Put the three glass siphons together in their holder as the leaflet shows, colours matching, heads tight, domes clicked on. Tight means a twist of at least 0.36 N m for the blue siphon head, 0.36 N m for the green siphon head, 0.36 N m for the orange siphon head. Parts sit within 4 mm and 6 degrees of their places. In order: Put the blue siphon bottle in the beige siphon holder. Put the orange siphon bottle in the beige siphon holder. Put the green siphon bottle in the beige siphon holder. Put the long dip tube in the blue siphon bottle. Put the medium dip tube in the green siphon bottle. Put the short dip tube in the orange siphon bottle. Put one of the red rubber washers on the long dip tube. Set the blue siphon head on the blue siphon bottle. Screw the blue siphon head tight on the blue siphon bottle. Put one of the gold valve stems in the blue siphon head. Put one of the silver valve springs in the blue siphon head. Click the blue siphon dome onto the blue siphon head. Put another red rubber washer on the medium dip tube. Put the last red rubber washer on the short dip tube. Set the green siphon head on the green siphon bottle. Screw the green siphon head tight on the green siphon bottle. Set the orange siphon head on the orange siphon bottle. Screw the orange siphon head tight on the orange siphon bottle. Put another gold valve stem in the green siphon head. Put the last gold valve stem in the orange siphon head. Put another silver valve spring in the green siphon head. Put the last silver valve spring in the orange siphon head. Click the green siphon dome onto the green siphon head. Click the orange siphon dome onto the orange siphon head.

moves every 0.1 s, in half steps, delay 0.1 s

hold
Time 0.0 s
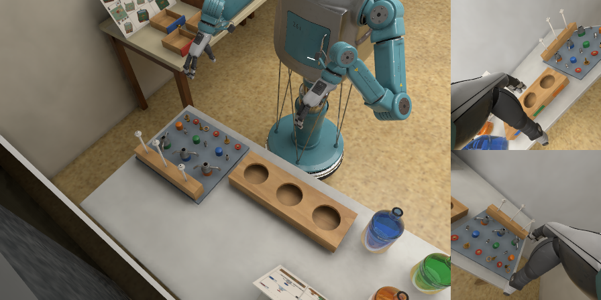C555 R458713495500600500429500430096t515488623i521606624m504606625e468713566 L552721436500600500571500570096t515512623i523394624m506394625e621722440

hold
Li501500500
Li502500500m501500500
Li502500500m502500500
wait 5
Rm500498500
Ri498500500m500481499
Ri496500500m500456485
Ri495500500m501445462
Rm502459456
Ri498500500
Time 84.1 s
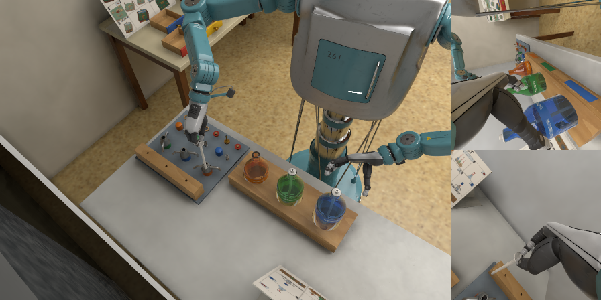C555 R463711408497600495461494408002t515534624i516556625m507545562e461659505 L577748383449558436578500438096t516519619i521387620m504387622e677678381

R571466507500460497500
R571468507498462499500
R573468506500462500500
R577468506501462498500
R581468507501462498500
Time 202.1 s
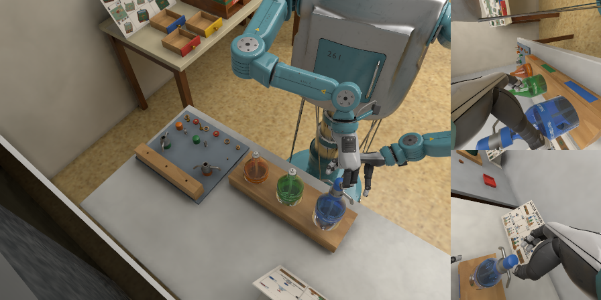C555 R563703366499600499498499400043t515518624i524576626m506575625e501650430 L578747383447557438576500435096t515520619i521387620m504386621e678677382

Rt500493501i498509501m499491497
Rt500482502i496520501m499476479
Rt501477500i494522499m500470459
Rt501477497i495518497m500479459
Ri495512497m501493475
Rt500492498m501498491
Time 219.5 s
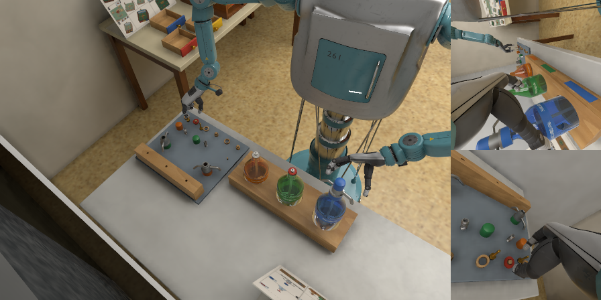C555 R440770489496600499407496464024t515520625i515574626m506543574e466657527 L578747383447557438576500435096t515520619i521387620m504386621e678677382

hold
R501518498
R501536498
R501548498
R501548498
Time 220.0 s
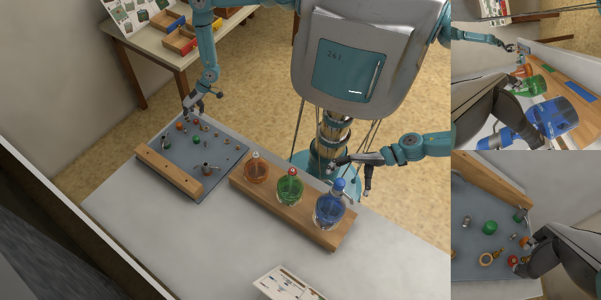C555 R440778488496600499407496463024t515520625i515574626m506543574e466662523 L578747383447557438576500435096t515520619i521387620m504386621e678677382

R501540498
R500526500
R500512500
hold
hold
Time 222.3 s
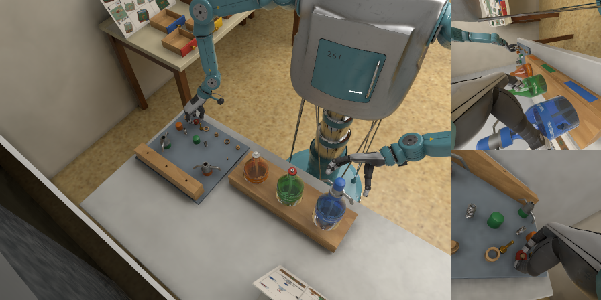C555 R440782488496600499407496463011t515528625i516564626m507544567e466667520 L578747383447557438576500435096t515520619i521387620m504386621e678677382

R504448495t501511497m500500497
R510426483500498500500
R522414466500496500500
R537416448501494498500m500501499
R548426434501494498500
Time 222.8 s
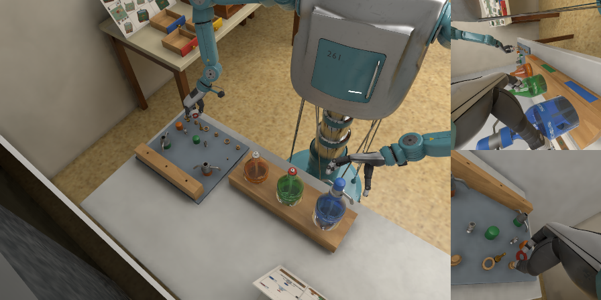C555 R443766483496600499408496462011t515528624i516564626m507544563e467654529 L578747383447557438576500435096t515520619i521387620m504386621e678677382

R554436425498492499500
R557442421498492499500
R561448419500492500500
R565454416500490500500
R565456416500490500500e482516453
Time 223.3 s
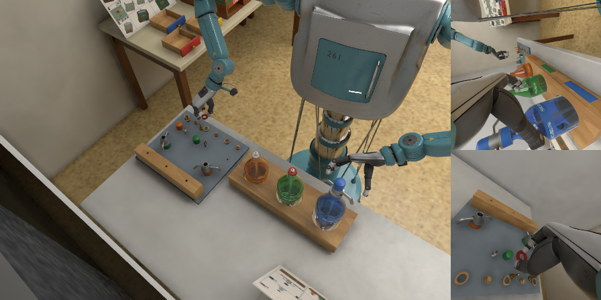C555 R459750463497600499411496456012t515528624i516564626m507545563e465655526 L578747383447557438576500435096t515520619i521387620m504386621e678677382

R567460418500492500500e482522440
R567460415500492500500e483528431
R570466417500490500500e486530421
R571464416500490500500
R573466417500492500500
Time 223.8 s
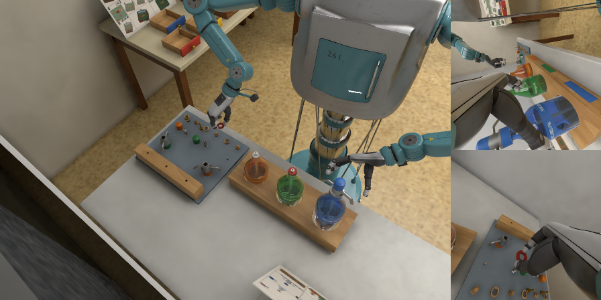C555 R477739442496600498415496448012t515528624i516564626m507545563e461661507 L578747383447557438576500435096t515520619i521387620m504386621e678677382

R574468418500492500500
R574470418500492500500e507522391
R574470418500492500500e516518388
R571474426500494500500e522516398
R563478437498496499500e526514413
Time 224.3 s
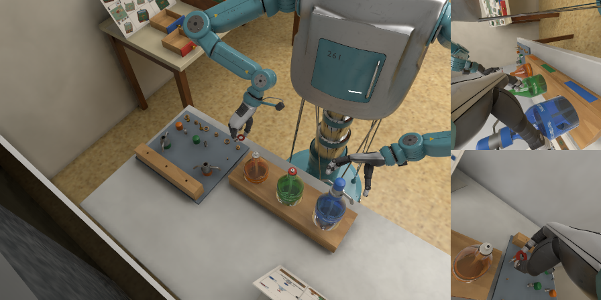C555 R496731420496600498419496442012t515528624i516564626m507545563e465667479 L578747383447557438576500435096t515520619i521387620m504386621e678677382

R544490456e523510438
R526502474500498500500
R510508490
hold
hold
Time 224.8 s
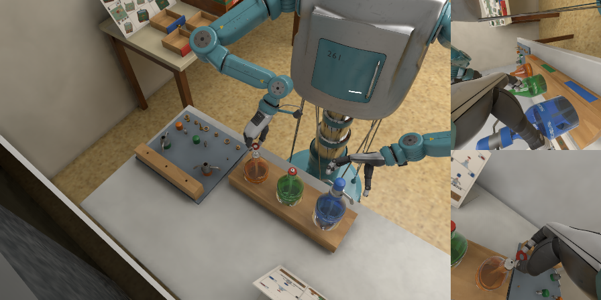C555 R505730412496600498419496441012t515528624i516564626m507545563e468669470 L578747383447557438576500435096t515520619i521387620m504386621e678677382

hold
R502514501
R502530501
R502538501
R500536500
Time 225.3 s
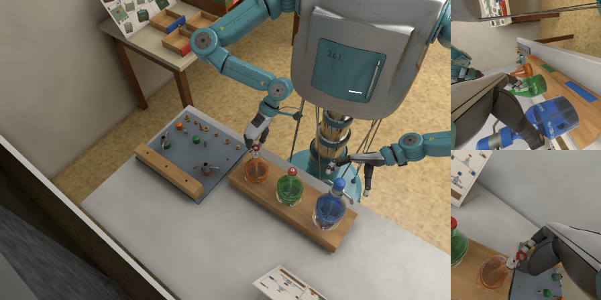C555 R505734412497600498420496441012t515528624i516564626m507545563e469672471 L578747383447557438576500435096t515520619i521387620m504386621e678677382

R500530500
R499524502
R499520502
R500516500
R500508500
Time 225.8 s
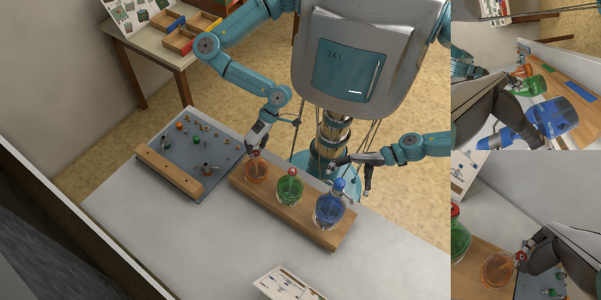C555 R505741412497600498420496441012t515528624i516564626m507545563e470675471 L578747383447557438576500435096t515520619i521387620m504386621e678677382

hold
hold
Rt501509498i501492498
Rt501499501i501505502m499497511
Rt500481503i501518503m498507540
Rt499466500i505531501m498538558
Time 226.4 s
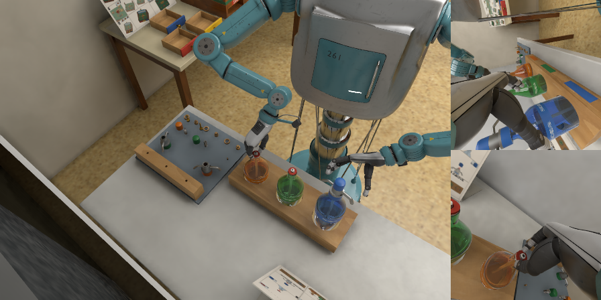C555 R505741412497600498420496441013t516527625i516567627m506542569e470675471 L578747383447557438576500435096t515520619i521387620m504386621e678677382

Rt500467498i506532497m498561548
Rt500477496i506520497m501555523
Ri504512497m502530504
Rm502511499
Rt500498499
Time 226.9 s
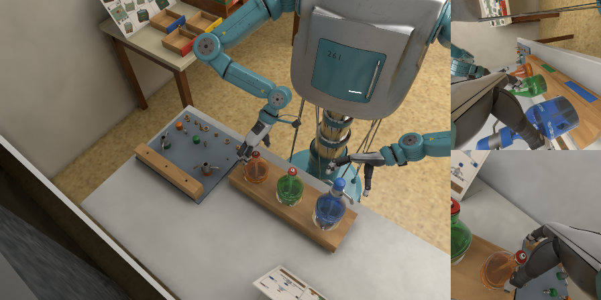C555 R505741412497600498420496441096t515489624i523602625m506603626e470675471 L578747383447557438576500435096t515520619i521387620m504386621e678677382

R500492500 L494502505
R500476500m500501500 L482506514
R493474503t500509501i500494500m500494500e492480501 L463512527
R483486507500502500500t500515501i500488500m500488500 L445518539500498500500
R464504519500504500500t500516501i500488500m500488500 L426522548
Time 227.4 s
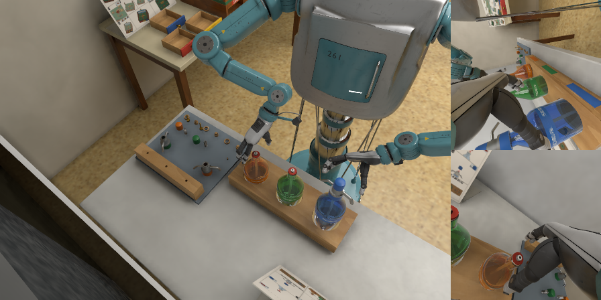C555 R504737413496600498420496441094t516493624i524600625m506603625e469672472 L572749387447557438576500435096t516520619i521387620m504386621e671682380

R439518530500508500500t499514500i500488500m500488500 L418526552500496500500e406552494
R418528542501512498500t499507500i500494500m500488500 L414526551
R404530547501516498500t500505500i500494500m500495500 L413524546500498500500
R400530549500518500500i500496500m500495500e482478573 L421520534500498500500
R399530551500520500500t500507500m500499500e486476567 L436518520
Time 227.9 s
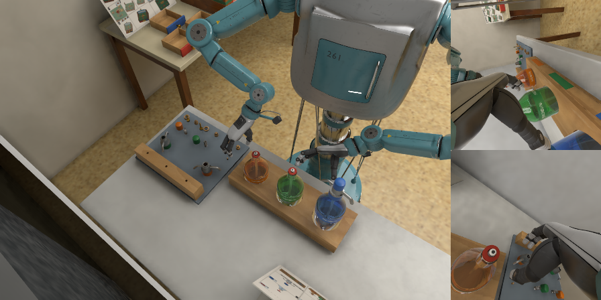C555 R485743422497600499414497449062t515509624i524586625m506586625e463669489 L550756399448557436578500437096t516520619i521387620m504386621e647695381

R399528551500522500500t500501500m500498500e490478562 L452516502
R399528551500522500500t500504500i500497500m500498500e495482555 L465514484
R398526549500522500500t500497500i500499500 L469516468
R398526549498524499500t500498500m500499500 L466518458
R398524552500524500500 L466518458
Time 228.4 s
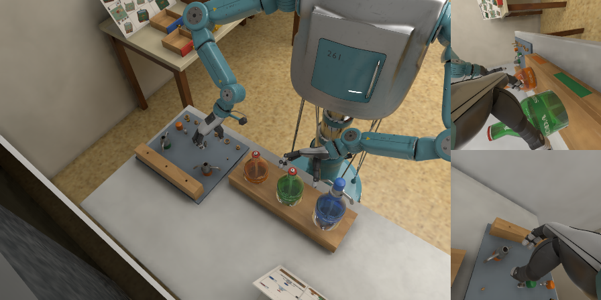C555 R455751436498600499405498469057t515511624i523582625m506583625e462664503 L538761395448557436578500437096t516520619i521387620m504386621e638697383

R398522552500522500500 L473514466
R399522551500522500500 L484510478
R398520549500522500500e499490509 L493504490
R396520551500520500500
R398518549500518500500
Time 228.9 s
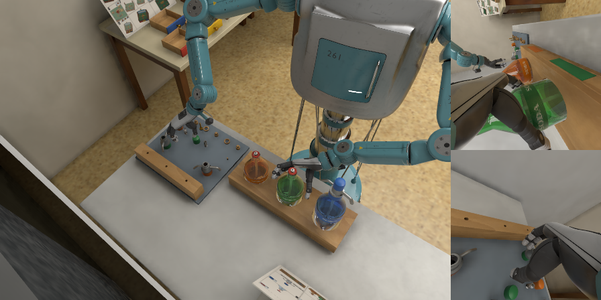C555 R431757448498600500401498487057t515511624i523583625m506583625e462662508 L534763390448557436578500437096t516520619i521387620m504386621e635697383

R406518548500516500500
R418514542500512500500
R439514530499508502500
R464514516
R484512508
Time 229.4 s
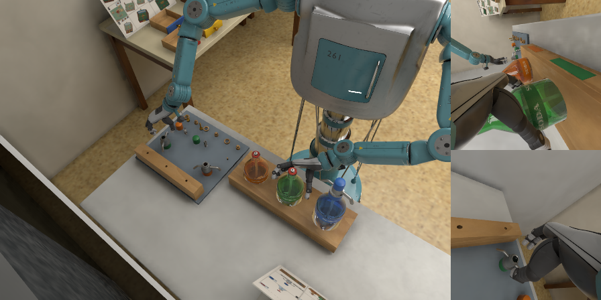C555 R409761458499600499400499498057t515511624i523583625m506583625e462665506 L534763390448557436578500437096t516520619i521387620m504386621e635697383

R496506502502500501500
hold
hold
R500498500
R500502500
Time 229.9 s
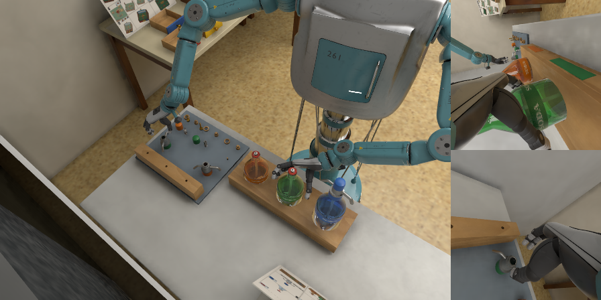C555 R409762459498600500400498498057t515511624i523583625m506583625e462665506 L534763390448557436578500437096t516520619i521387620m504386621e635697383

R500514500500506500500
R500530500500510500500
R500542500500510500500
R501548498500508500500
R500548500
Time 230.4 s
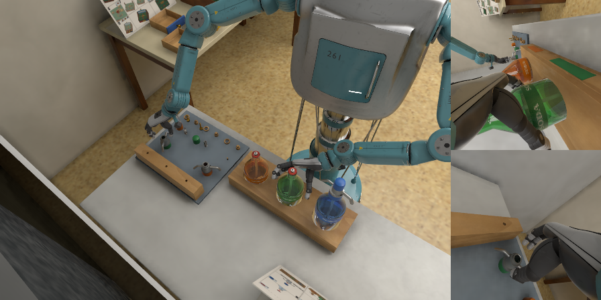C555 R409770459498600500400498505057t515511624i523583625m506583625e464671500 L534763390448557436578500437096t516520619i521387620m504386621e635697383

R500548500e512530467
R502546501
R501542498
R500534500
R500524500
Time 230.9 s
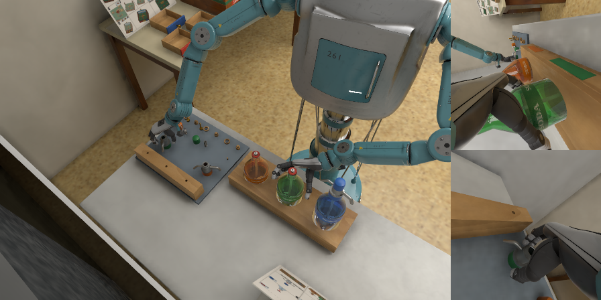C555 R409781459498600500400498506057t515511624i523583625m506583625e467680493 L534763390448557436578500437096t516520619i521387620m504386621e635697383

R500512500
hold
hold
R500500500t500503500i500497500m500497500 Lt500495502i500503502m500503502
Rt500505500i500495500m500495500 Lt500493503i500506503m500505503
Rt500505500 Li500506503m500505503
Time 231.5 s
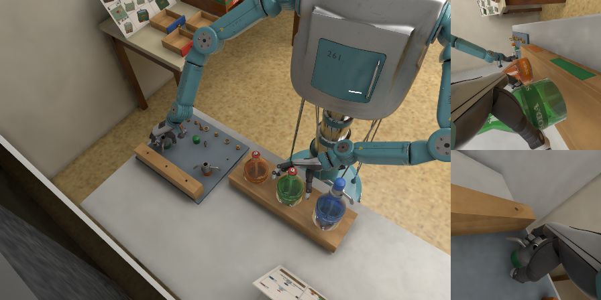C555 R409783459498600500400498506051t515514624i523579625m506580625e468681492 L534763390448557436578500437096t516515622i521391623m504390624e635697383

Rt500505500i500495500m500495500 Li500506503m500506502
Rt500504500i500495500m500495500 Lt500498501i500504502m500506501
Rt500504500i500495500m500495500 Li500504502m500505501
Rt500504500i500495500m500495500 Lt500498501i500504501m500505500
Rt500504500i500495500m500495500 Lt500497501i500505500m500506500
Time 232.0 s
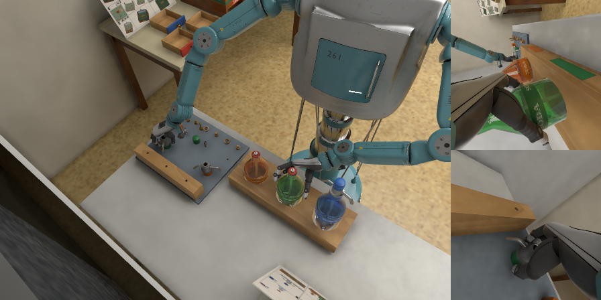C555 R409783459498600500400498506039t515519624i523573625m506573625e468681492 L534763390448557436578500437096t516512623i521398625m504397625e635697383

Rt499500500i500495500m500495500 Li500505500
Rt500504500i500498500m500498500 Lt500502499i500505500m500506500
Rt501514497i499495499m500495498 Li500500501m500506500
Rt502525494i499491497m500491496 Lm500506500
Rt502527493i499489497m500489496 Lt499489503i500505501m500502501
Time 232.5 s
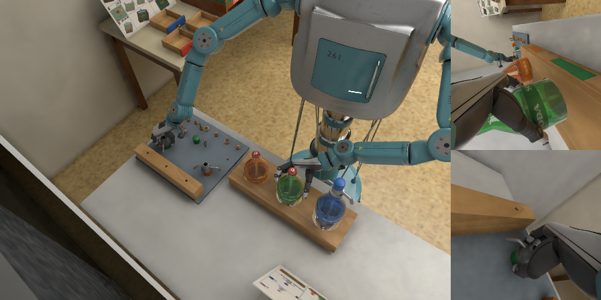C555 R409783459498600500400498506035t515521624i524571625m506571625e468681492 L534763390448557436578500437095t516513623i521400626m504404625e635697383

Rt502527493i499486497m500487496 Lt500478504i499513501m500505500
Rt502523494i499488497m500488496 Lt500469504i499519501m500508500
Rt501518496i499490498m500490497 Lt501470503i499520501m500511500
Li500521501
Rt502518496i498491498 Lt500473502
hold
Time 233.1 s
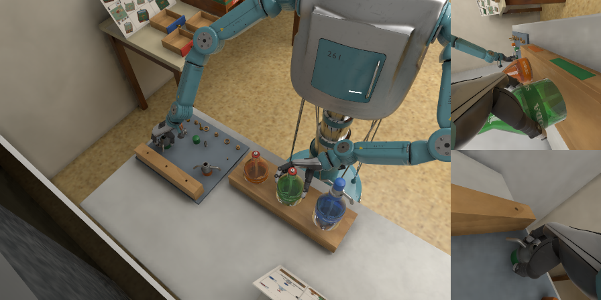C555 R409783459498600500400498506034t515521624i524570625m507571625e468681492 L534763390448557436578500437088t515506625i521402625m504404625e635697383

Li499521501
hold
hold
R500482500
R501462498
R509446494500496500500t502520495i499490498m499490497
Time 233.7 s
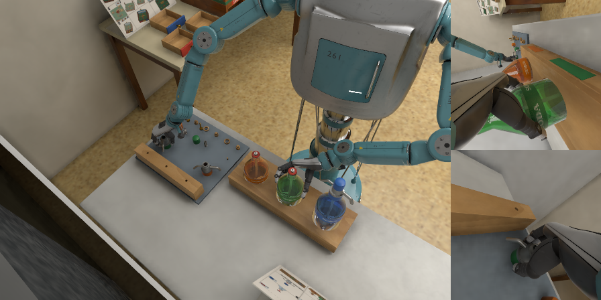C555 R409781459498600500400498506035t516521624i524570625m507571625e467678494 L534763390448557436578500437088t515506625i521403625m504404625e635697383

R522440486500492500500t502519495i499491498m499491497
R544436473498484499500t502521495i499489498m499490497
R566436459498480499500t502524493i499488497m500488496
R581440453500474500500t502526493i498486497m500487496e489460529
R586446449500472500500
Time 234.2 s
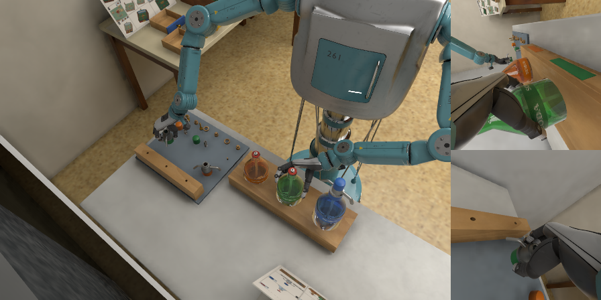C555 R422763451498600499400498491034t516522624i524570625m506571625e462666505 L534763390448557436578500437088t515506625i521403625m504404625e635697383

R589450446501468498500
R589452446501466498500t502526492
R590454447501464498500
R590458447501464498500
R590460447500462500500e497490490
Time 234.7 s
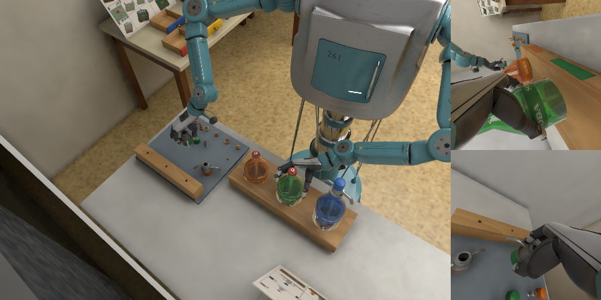C555 R443752439498600500407498464034t516522624i524570626m506571625e462662507 L534763390448557436578500437088t515506625i521403625m504404625e635697383

R589460448498462499500e496490485
R588462450500462497500
R586464449501462498500
R586464449500462500500
R586464449500462500500
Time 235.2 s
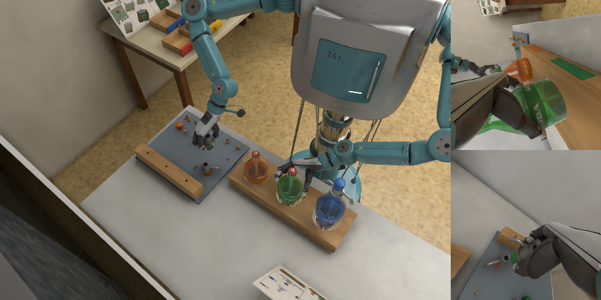C555 R467742425498600499424498435034t516522624i524570626m506571625e461661502 L534763390448557436578500437088t515506625i521403625m504404625e635697383

R587464452500462500500e498494459
R588464450500460500500
R591464450501462498500
R594466449501462498500
R595464448498462499500
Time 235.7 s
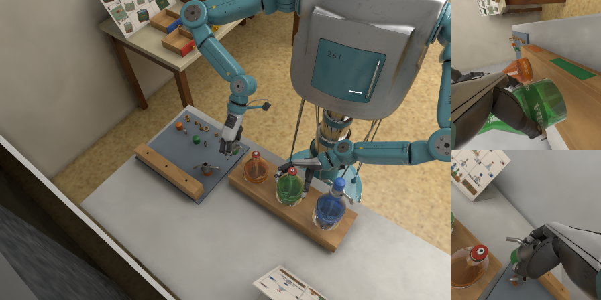C555 R493732411499600499455498411034t516522624i524570626m506571625e461661489 L534763390448557436578500437088t515506625i521403625m504404625e635697383

R594464445498464499500e511494427 Lt500474502i499522501
R595464448500468500500e517490418
R595466448500470500500e523490418
R596466449500472500500e528490417
R594468449500474500500e533490417
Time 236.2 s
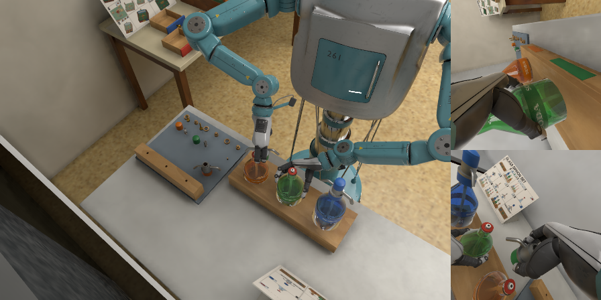C555 R515724399499600498480498402034t516522624i524570626m506571625e467659468 L534763390448557436578500437088t515506624i521403625m504404626e635697383

R584472455501478498500e536494427
R569478463500484497500e532494442
R544490477498490499500
R523500489
R508502496
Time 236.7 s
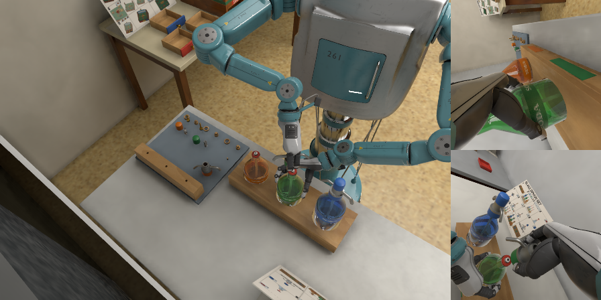C555 R533719389500600498495498400034t516522624i524570626m506571625e474658455 L534763390448557436578500437088t515506624i521403625m504404626e635697383

hold
hold
hold
R500514500
R501528498
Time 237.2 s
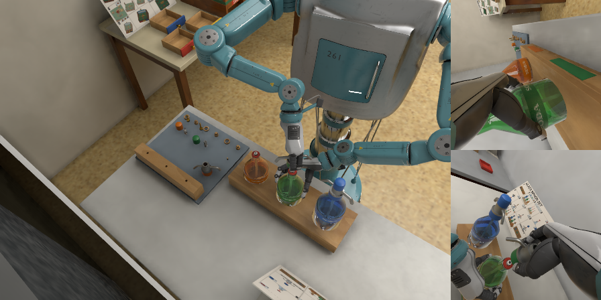C555 R533721389500600498495498400034t516522624i524570626m506571625e474659455 L534763390448557436578500437088t515506624i521403625m504404626e635697383

R503538500
R503538500
R500536500
R500526500
R500514500
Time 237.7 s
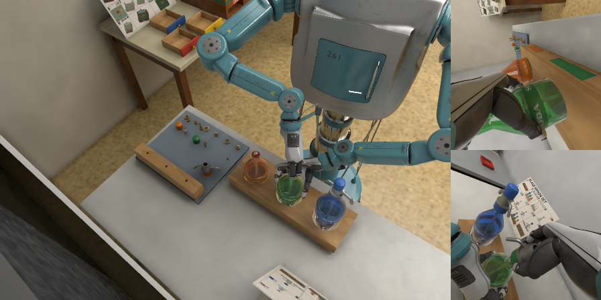C555 R534730389500600498495498400034t516522624i524570626m506571625e475665455 L534763390448557436578500437088t515506624i521403625m504404626e635697383

R500504500
hold
hold
R502502501
R502506501
R500510500
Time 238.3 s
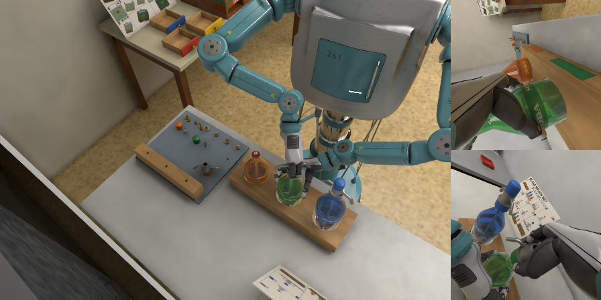C555 R534731389500600498495498400034t516522624i524570626m506571625e476666455 L534763390448557436578500437088t515506624i521403625m504404626e635697383

R500510500e501498498
R500510500
R500508500 Lt500475502i500523501
R500510500
R500510500
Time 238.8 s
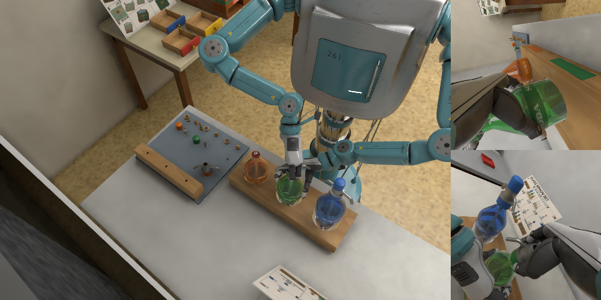C555 R534734389500600498495498400034t516522624i524570626m506571625e476667455 L534763390448557436578500437088t515506624i521403625m504405626e635697383

R500510500
R500498500500500500500
hold
R500500500
hold
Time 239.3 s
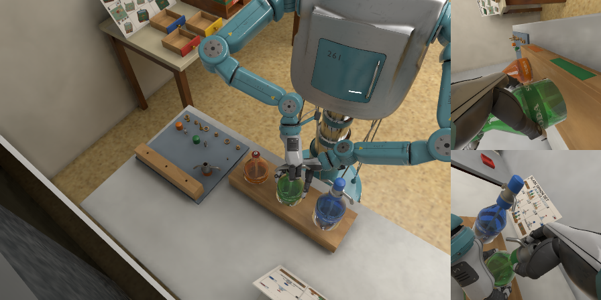C555 R534734389500600497495497400034t516522624i524570626m506570625e476667455 L534763390448557436578500437088t515506624i522403625m504405626e635697383

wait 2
R500500500502502501500
R500500500502514501500
R500500500500528500500
R500500500500536500500
R500500500500540500500
